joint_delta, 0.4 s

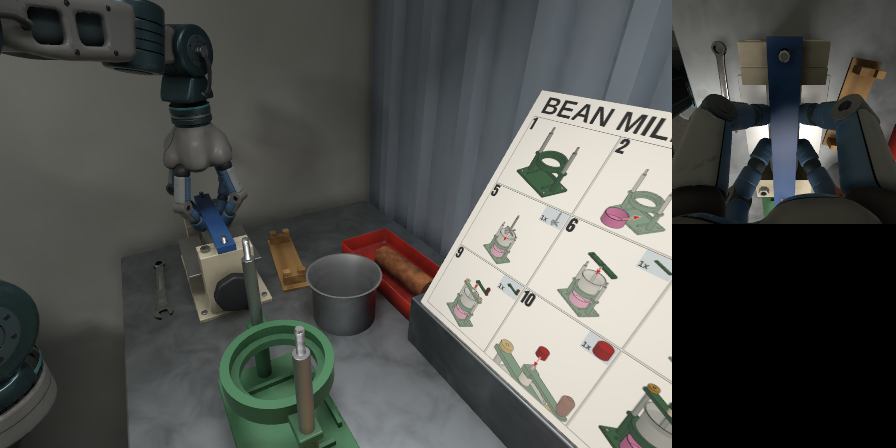R joints 37 -72 9 97 0 73 84, 491 107 125, 0 0 -100, 65 -76 0, 38, tips 0 -28 156, 29 0 157, 0 29 156, -28 0 157. Torso joints 519. Base. Camera 366 -527 431, 45 75 -48, 85 -52 -2

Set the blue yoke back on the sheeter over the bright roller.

R500501500500498500501522t500488500i511500500m500511500r488500500 B500500500
